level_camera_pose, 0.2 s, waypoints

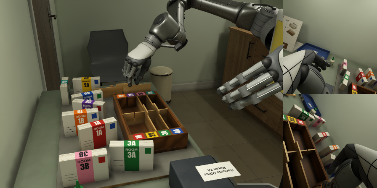R -27 350 863, -24 97 10, -68 -10 -73, 9, tips 16 33 134, 16 69 135, 7 47 80, -11 43 71. L 205 194 480, -46 67 58, 72 -10 68, 104, tips 9 10 133, 25 -112 135, 6 -113 135, -11 -113 131. Base. Camera 484, 0 42 91, 100 0 0
R493588466476597510432490427009t500500500i500500500m500500500r500500500 L551548370454567558572490568104t500500500i500500500m500500500r500500500 B500500500

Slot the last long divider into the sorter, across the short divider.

R490588472475597506446492416009t499499500
